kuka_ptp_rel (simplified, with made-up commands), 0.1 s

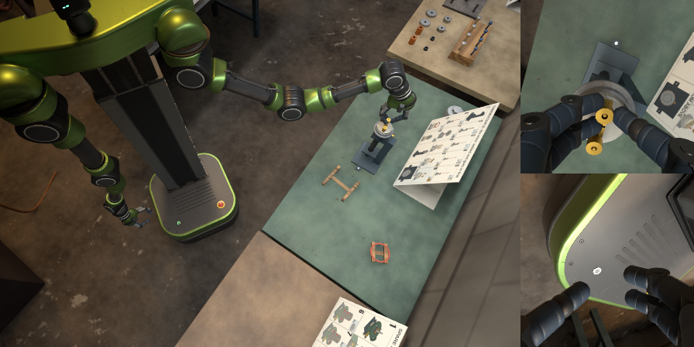R joints 101 -5 30 40 -41 95, 100 -253 403, -4 54 -84, -72 57 40, 29, tips 0 -24 145, 12 23 147, -12 23 146. L joints 67 50 70 12 -81 164, 378 852 1024, 0 0 -100, 67 75 0, 7, tips 0 13 146, 12 -11 147, -12 -11 147. Torso joints 580. Base. Camera 788 142 2042, -37 15 -92, 41 91 -2

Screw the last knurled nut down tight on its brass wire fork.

R: GRIP(28.9)
L: PTP_REL {A1 0.35, A2 0.08, A3 -0.28, A4 2.56, A5 -0.37, A6 -3.38}
L: GRIP(0.0)
L: SET_thumb({thumb_x 0.0, thumb_y -1.4, thumb_z -0.9})
L: SET_index({index_x 0.0, index_y 3.0, index_z 0.0})
L: SET_middle({middle_x 0.0, middle_y -2.7, middle_z -0.9})
